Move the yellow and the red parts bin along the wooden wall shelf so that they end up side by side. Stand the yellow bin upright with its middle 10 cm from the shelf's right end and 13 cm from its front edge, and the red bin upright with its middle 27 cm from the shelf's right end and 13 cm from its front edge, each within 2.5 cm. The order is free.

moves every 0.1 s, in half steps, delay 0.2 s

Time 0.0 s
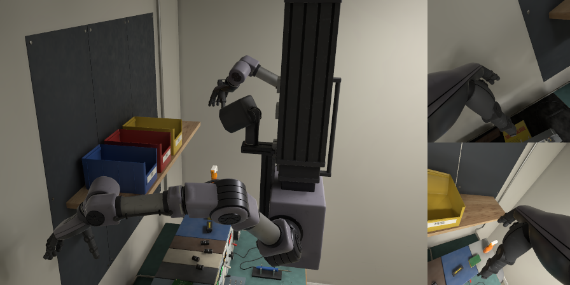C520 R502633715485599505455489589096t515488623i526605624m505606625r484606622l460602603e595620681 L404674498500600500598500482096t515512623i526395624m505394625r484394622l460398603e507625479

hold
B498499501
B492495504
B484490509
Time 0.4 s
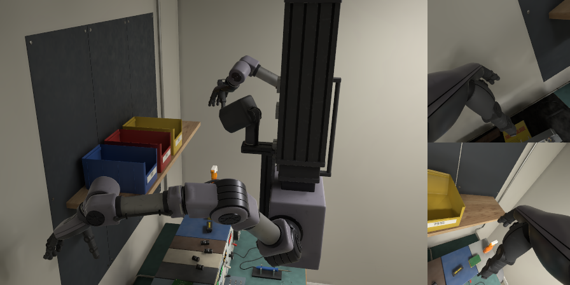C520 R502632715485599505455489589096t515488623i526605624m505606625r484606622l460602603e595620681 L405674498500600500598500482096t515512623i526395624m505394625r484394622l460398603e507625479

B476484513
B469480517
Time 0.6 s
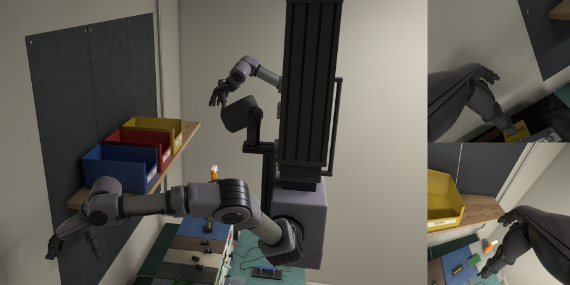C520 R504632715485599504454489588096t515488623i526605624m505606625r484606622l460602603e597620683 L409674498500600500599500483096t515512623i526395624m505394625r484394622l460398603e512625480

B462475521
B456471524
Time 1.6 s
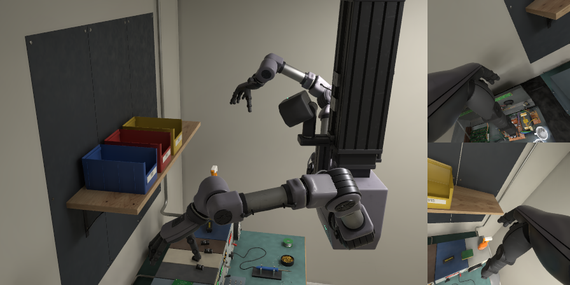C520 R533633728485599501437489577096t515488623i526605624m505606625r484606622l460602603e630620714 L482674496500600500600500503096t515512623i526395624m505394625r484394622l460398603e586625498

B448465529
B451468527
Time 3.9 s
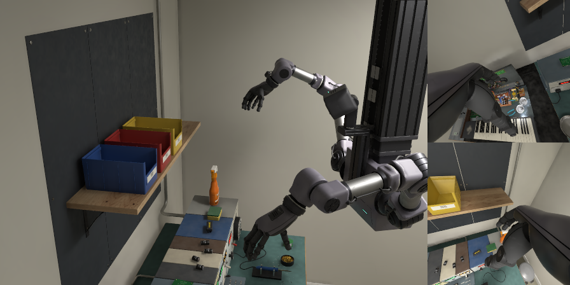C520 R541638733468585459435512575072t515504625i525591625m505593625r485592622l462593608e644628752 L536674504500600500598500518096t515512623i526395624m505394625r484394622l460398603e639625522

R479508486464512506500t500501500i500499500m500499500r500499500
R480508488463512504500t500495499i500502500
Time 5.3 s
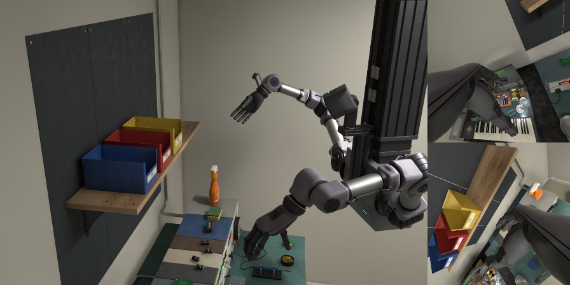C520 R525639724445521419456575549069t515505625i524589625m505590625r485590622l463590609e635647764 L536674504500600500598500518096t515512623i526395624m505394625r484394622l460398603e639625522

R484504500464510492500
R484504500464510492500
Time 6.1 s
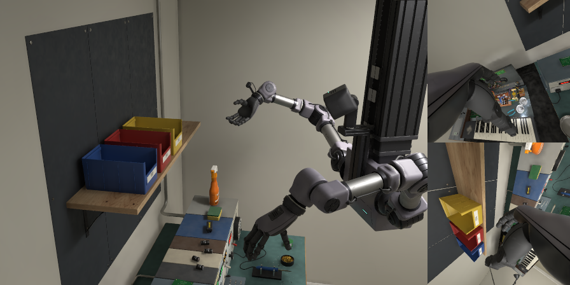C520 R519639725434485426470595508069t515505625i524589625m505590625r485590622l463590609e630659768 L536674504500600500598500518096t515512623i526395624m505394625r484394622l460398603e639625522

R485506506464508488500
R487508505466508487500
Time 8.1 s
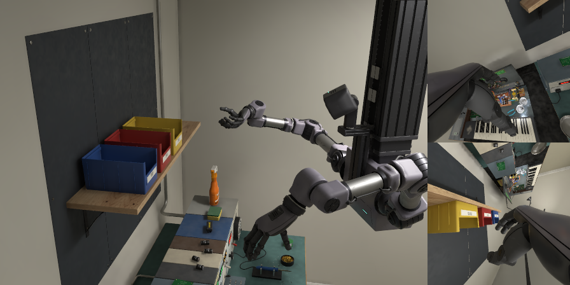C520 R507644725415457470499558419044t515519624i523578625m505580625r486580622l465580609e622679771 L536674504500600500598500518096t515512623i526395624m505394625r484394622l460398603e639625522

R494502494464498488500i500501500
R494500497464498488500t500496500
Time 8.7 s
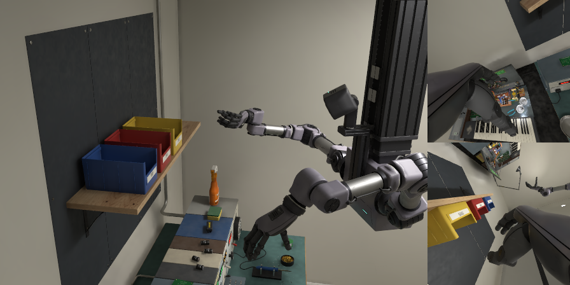C520 R505645724409461486505521402050t515514624i523579625m505580626r486580622l465580609e621686771 L536674504500600500598500518096t515512623i526395624m505394625r484394622l460398603e639625522

R495500496464500488500
R496500497464500488500
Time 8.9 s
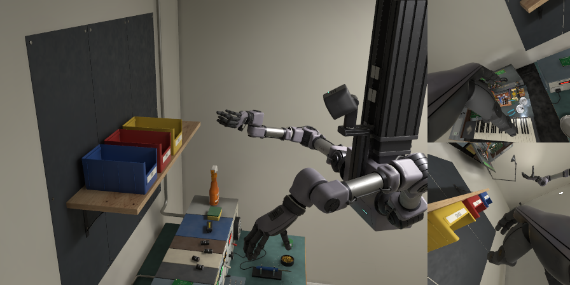C520 R504645724407464491506509401050t515514624i523579625m505580626r486580622l465580609e620689771 L536674504500600500598500518096t515512623i526395624m505394625r484394622l460398603e639625522

R496500497466500487500
R497502495465500485500
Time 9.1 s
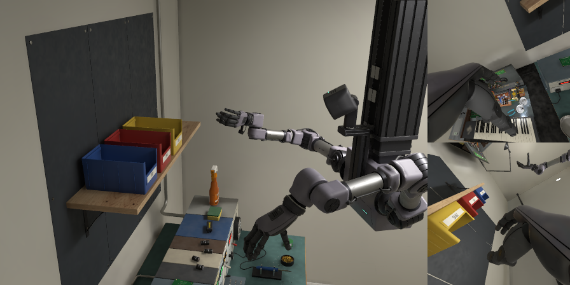C520 R504645724406467496507495400050t515514624i523579625m505580626r486580622l465580609e619692770 L536674504500600500598500518096t515512623i526395624m505394625r484394622l460398603e639625522

R497500495465500485500
R495502496465500485500
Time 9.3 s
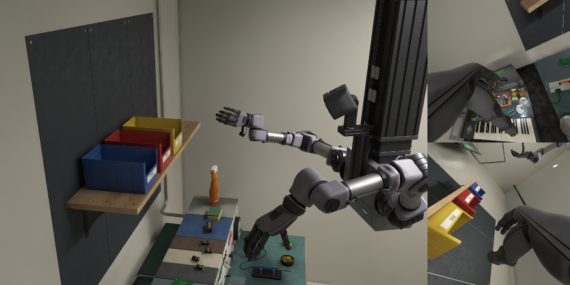C520 R503645724404472499506481402050t515514624i523579625m505580626r486580622l465580609e618696770 L536674504500600500598500518096t515512623i526395624m505394625r484394622l460398603e639625522

R494502494465500485500
R493502492465500485500
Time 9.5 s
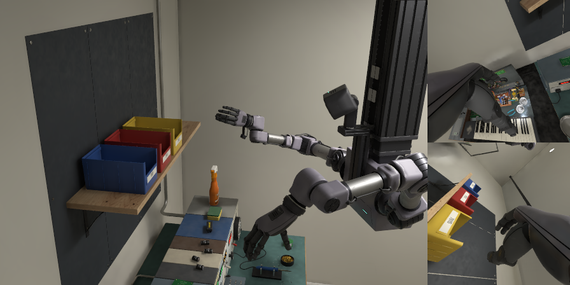C520 R503646723403477503505468405050t515514624i523579625m505580626r486580622l465580609e617700769 L536674504500600500598500518096t515512623i526395624m505394625r484394622l460398603e639625522

R492502490465500485500
R491502491466502484500
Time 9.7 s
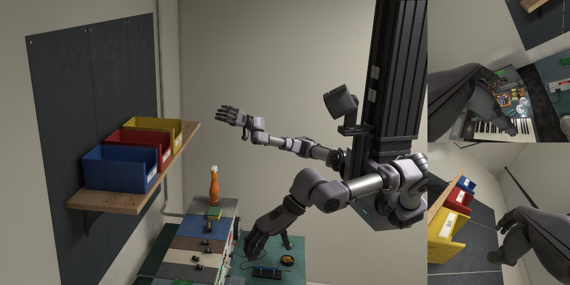C520 R502646723401484505503456410050t515514624i523579625m505580626r486580622l465580609e614705767 L536674504500600500598500518096t515512623i526395624m505394625r484394622l460398603e639625522

R488502491467502482500
R484502488467502482500
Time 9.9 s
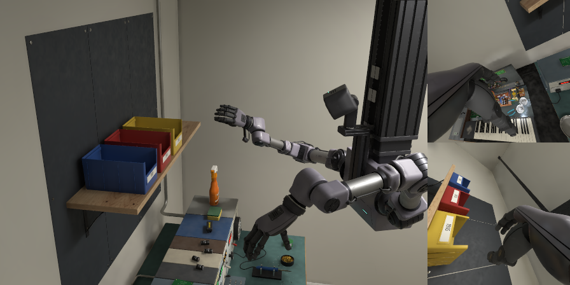C520 R502647722401490507500445417050t515514624i523579625m505580626r486580622l465580609e610711763 L536674504500600500598500518096t515512623i526395624m505394625r484394622l460398603e639625522

R480500488467504482500
R475500488466504480500
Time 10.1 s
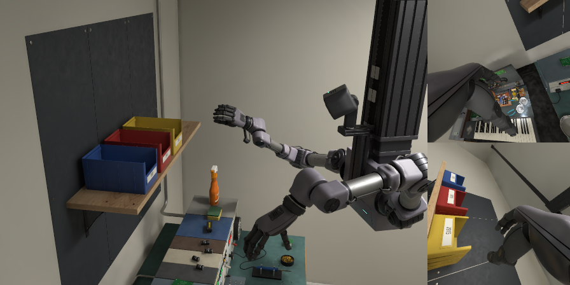C520 R500647721400498508495435424050t515514624i523579625m505580626r486580622l465580609e605717758 L536674504500600500598500518096t515512623i526395624m505394625r484394622l460398603e639625522

R471500489467504482500
R466502489468506479500
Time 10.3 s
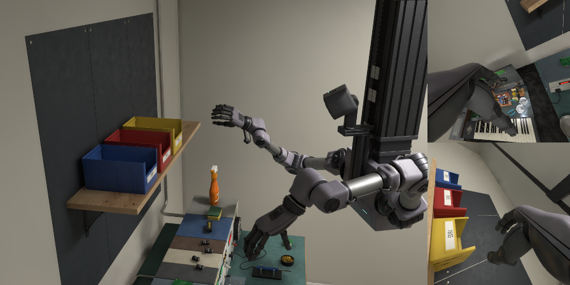C520 R498648720401506509489427433050t515514624i523579625m505580626r486580622l465580609e597722751 L536674504500600500598500518096t515512623i526395624m505394625r484394622l460398603e639625522

R463504486470506478500
R461504483470506478500
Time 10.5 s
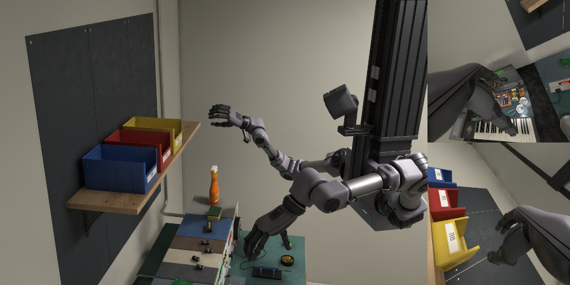C520 R495648719401514509483420442050t515514624i523579625m505580626r486580622l465580609e590725743 L536675504500600500598500518096t515512623i526395624m505394625r484394622l460398603e639625522

R457506480470506475500
R456506478472508474500
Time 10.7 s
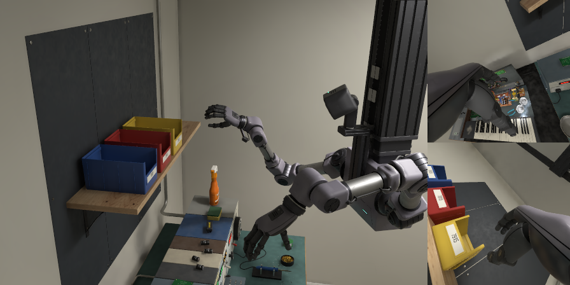C520 R491649717403523509475416452050t515514624i523579625m505580626r486580622l465580609e582726733 L536674504500600500598500518096t515512623i526395624m505394625r484394622l460398603e639625522

R456506474472508474500
R457508471472508474500
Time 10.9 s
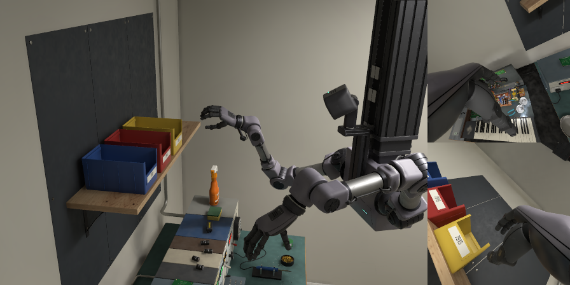C520 R486650715406533508466414461050t515514624i523579625m505580626r486580622l465580609e575725724 L536674504500600500598500518096t515512623i526395624m505394625r484394622l460398603e639625522

R459508467476508472500
R460508465477510471500
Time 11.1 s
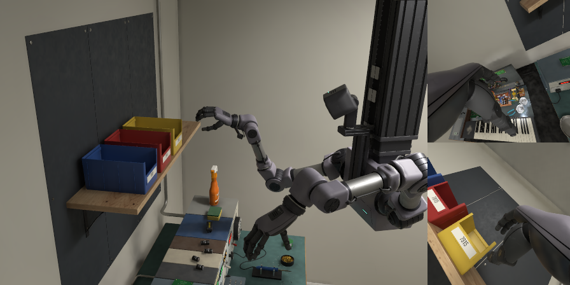C520 R482651712410543507457414471050t515514624i523579625m505580626r486580622l465580609e570722714 L536674504500600500598500518096t515512623i526395624m505394625r484394622l460398603e639625522

R460510460477510470500
R462510459477512470500
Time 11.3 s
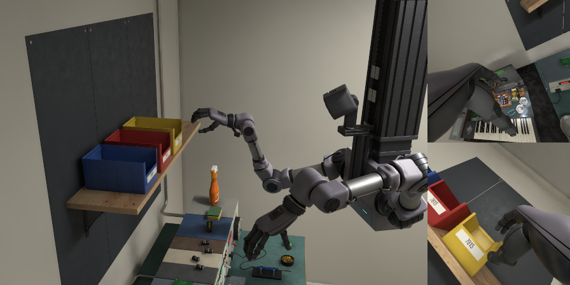C520 R478652708415552505448417480050t515514624i523579625m505580626r486580622l465580609e565718705 L536674504500600500598500518096t515512623i526395624m505394625r484394622l460398603e639625522

R466508459482514471500
R472506461485514472500
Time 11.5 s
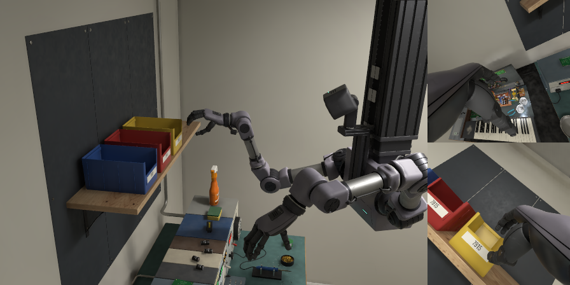C520 R474654704422562503438422490050t515514624i523579625m505580626r486580622l465580609e562713697 L536674504500600500598500518096t515512623i526395624m505394625r484394622l460398603e639625522

R484502475490510482500
hold
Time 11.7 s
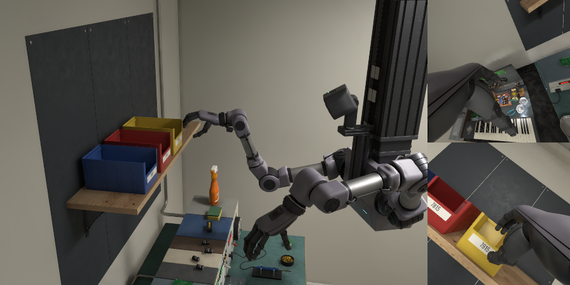C520 R470655700429570502430429498050t515514624i523579625m505580626r486580622l465580609e560707690 L536674504500600500598500518096t515512623i526395624m505394625r484394622l460398603e639625522

hold
hold
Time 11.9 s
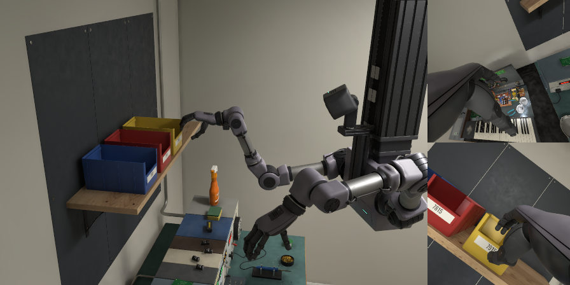C520 R469655697433574502426433502050t515514624i523579625m505580626r486580622l465580609e559705688 L536674504500600500598500518096t515512623i526395624m505394625r484394622l460398603e639625522

R481512503t500502500i500499500m500497499r500498500l500499500
R463522507t500505500i500495500m500494499r500495500l501496500
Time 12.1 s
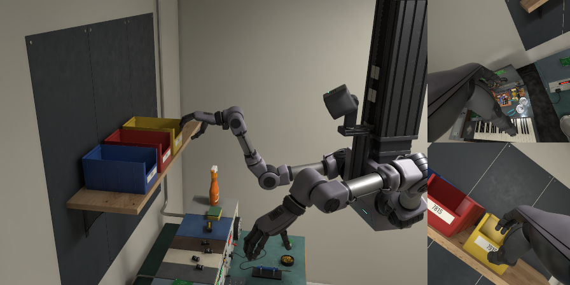C520 R469655698433574502426433502050t515514624i523579625m505580626r486580622l465580609e559705688 L536674504500600500598500518096t515512623i526395624m505394625r484394622l460398603e639625522

R454528507t500505500l501496500
R460524506t500505500i500495500m500495500r500495500l501496500
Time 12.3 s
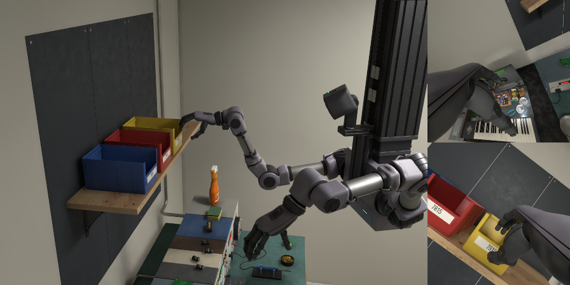C520 R467657698433574502426433502048t515515624i523578625m505578625r486579622l465579609e559705689 L536674504500600500598500518096t515512623i526395624m505394625r484394622l460398603e639625522

R466528505t500504500i500496500m500496500r500495500l501496500
R475528504t500504500i500496500m500496500r500495500l501496500
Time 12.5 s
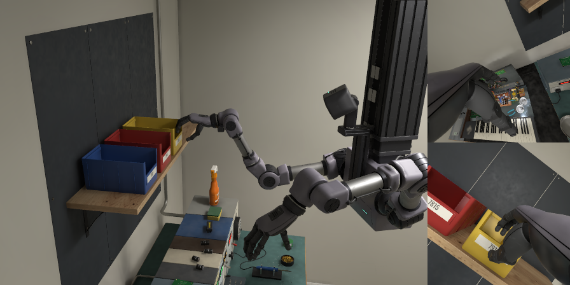C520 R462660699433574502426433502041t515518624i523575625m505574625r487575622l466576609e559705689 L536674504500600500598500518096t515512623i526395624m505394625r484394622l460398603e639625522

R484530504t500504500i500496500m500496500r500495500l501496500
R490526503t500504500i500496500m500496500r500495500l501495500
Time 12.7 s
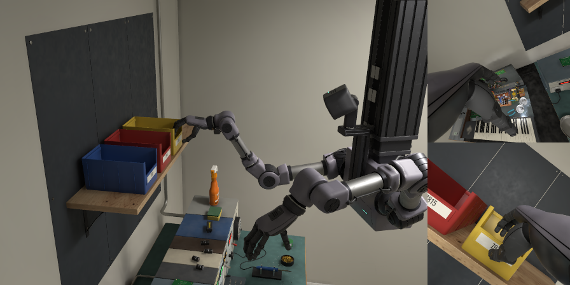C520 R459662699433574502426433502035t515521624i523572625m505571625r487572622l466573609e559706689 L536674504500600500598500518096t515512623i526395624m505394625r484394622l460398603e639625522

R494516501t500504500i500496500m500496500r500495500l501495500
Rt500504500i500496500m500496500r500495500l501495500
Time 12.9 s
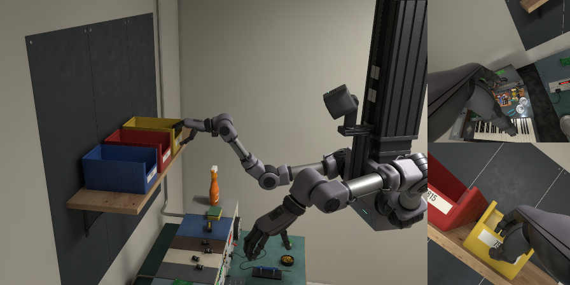C520 R457666700433574502426433502031t515523624i523570625m505569625r487569622l467571609e560707690 L536674504500600500598500518096t515512623i526395624m505394625r484394622l460398603e639625522

Rt500504500i500496500m500496500r500495500l501495500
Rt500504500i500496500m500496500r500495500l501495500
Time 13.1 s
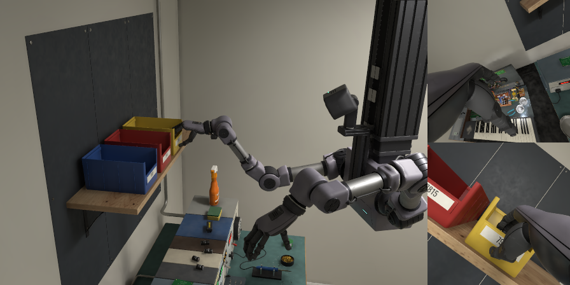C520 R457667700432574502426432502026t515526624i522567625m505566625r488566622l468567610e560708690 L537674504500600500598500518096t515512623i526395624m505394625r484394622l460398603e639625522

Rt500505500i500496500m500496500r500495500l501494500
Rt500505500i500496500m500496500r500495500l501494500
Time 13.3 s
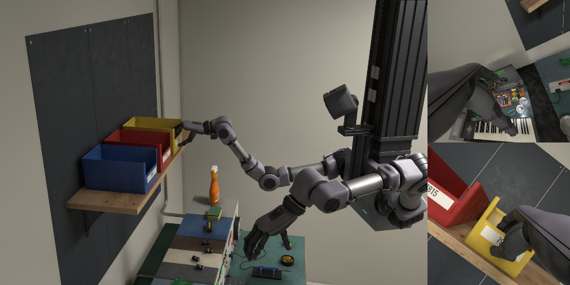C520 R457667700432574502426432502021t515528624i522565625m505564625r488562622l468564610e560708690 L536674504500600500598500518096t515512623i526395624m505394625r484394622l460398603e639625522

Rt500499500i500495500m500496500r500495500l501494500
Ri500495500m500496500r500494500l501494500
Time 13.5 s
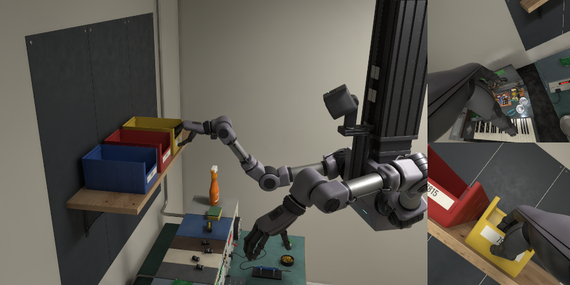C520 R457667700432574502426432502017t515530625i522562625m505561625r488559622l469561610e560708690 L537674504500600500598500518096t515512623i526395624m505394625r484394622l460398603e639625522

Ri500495500m500495500r501494500
Ri500501500m500495500l500500499
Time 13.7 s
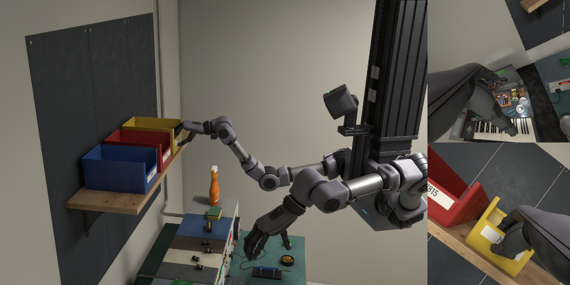C520 R457667700432574502426432502014t515530625i522559625m505559625r488556622l470557610e560708690 L536674504500600500598500518096t515512623i526395624m505394625r484394622l460398603e639625522

Rm500495500
Rt500502500i500499500m500498500l500499500
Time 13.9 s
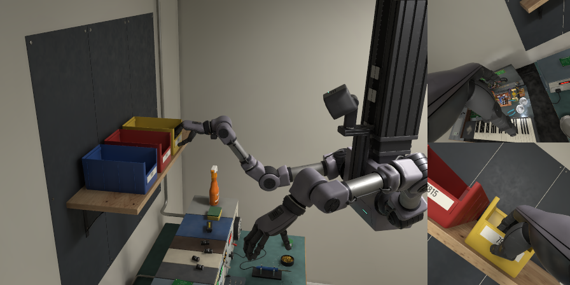C520 R457666700432574502426432502013t515528625i521558626m505556625r489552622l470555610e560707690 L536674504500600500598500518096t515512623i526395624m505394625r484394622l460398603e639625522

Rt501513497i499492498m500499499l500501500
Rt502523493i499486496m500497498l500499500
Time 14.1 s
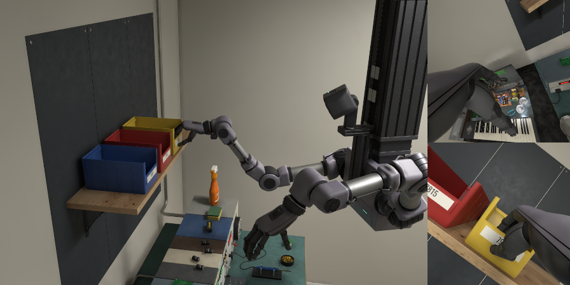C520 R457667700433574502426433502013t515528625i522559625m505553625r489551622l470556609e560708690 L536674504500600500598500518096t515512623i526395624m505394625r484394622l460398603e639625522

Rt503529489i499484494m500495497r500499500l500498499
hold
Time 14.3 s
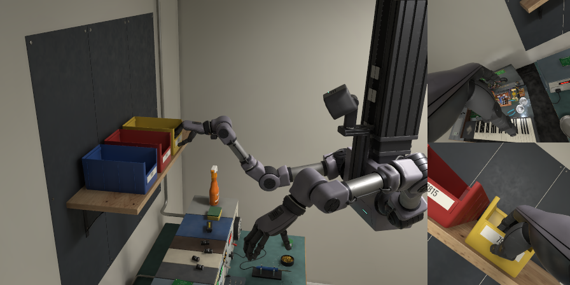C520 R457667700433574502426433502008t515531624i521557625m505552624r489551622l470556609e560708690 L536674504500600500598500518096t515512623i526395624m505394625r484394622l460398603e639625522

R500498500t503527489i499483493m500496498r500498500
R502492499m500496498l500499500
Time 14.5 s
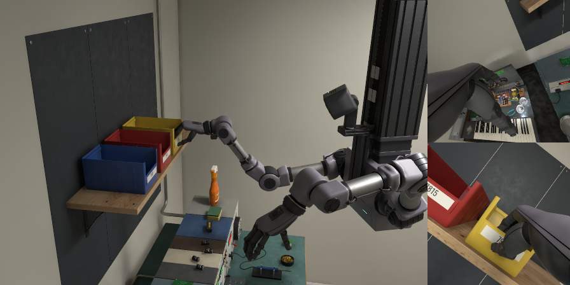C520 R457667700433574502426433502004t515533624i521556625m505550623r489551622l470556609e560707690 L536674504500600500598500518096t515512623i526395624m505394625r484394622l460398603e639625522

R502482499i499485494
R504470500i499487495
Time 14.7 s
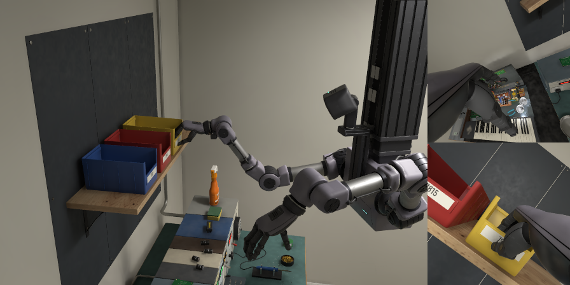C520 R457667700433575502426433502003t515534624i521555625m505550623r489550622l470555609e560707690 L537674504500600500598500518096t515512623i526395624m505394625r484394622l460398603e639625522

R506466499m500496498l500497499
R506474499
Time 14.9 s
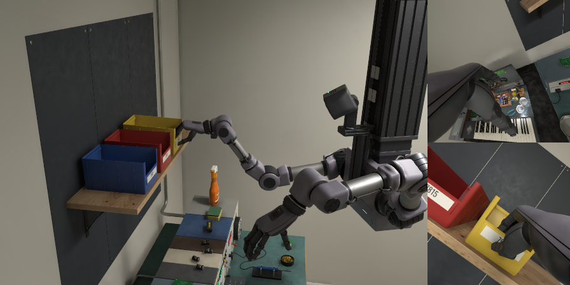C520 R457665699434575502425433502002t515534624i521553624m505550623r489549622l470556609e559705689 L537675504500600500598500518096t515512623i526395624m505394625r484394622l460398603e639625522

hold
Rl499499500
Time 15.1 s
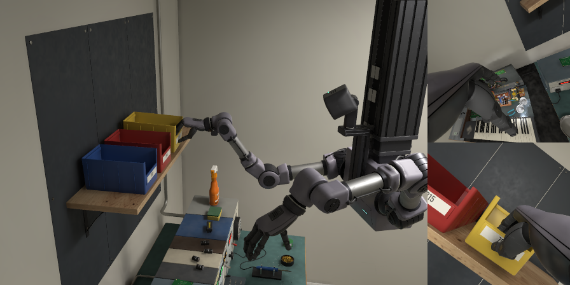C520 R458662699433575502425433502002t515534624i521553624m505550623r489549622l470555609e559703689 L537674504500600500598500518096t515512623i526395624m505394625r484394622l460398603e639625522

hold
R500498500500500504500
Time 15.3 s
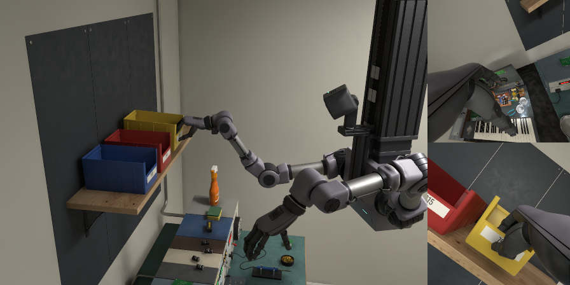C520 R458661699433575502425433502002t515534624i521553624m505549623r489549622l470555609e559703689 L537674504500600500598500518096t515512623i526395624m505394625r484394622l460398603e639625522

hold
R502498517502500504500l499498499
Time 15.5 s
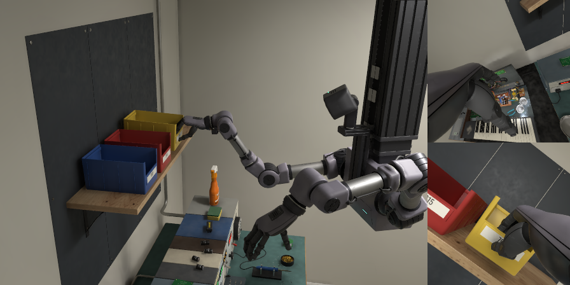C520 R458661699433575502426433502002t515534624i521553624m505549623r489549622l470555609e559703689 L537674504500600500598500518096t515512623i526395624m505394625r484394622l460398603e639625522

R506496545l499498499
R511496574l499498499
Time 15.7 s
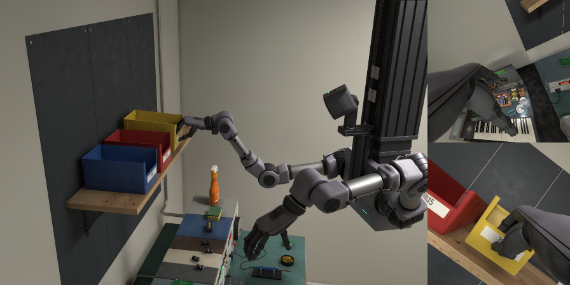C520 R458661699433574502426433502002t515534624i521553624m505549623r489549622l470555609e559704690 L537674504500600500598500518096t515512623i526395624m505394625r484394622l460398603e639625522

R515496594500500500500i499488496l499499500
R517498607m500496498l499500500
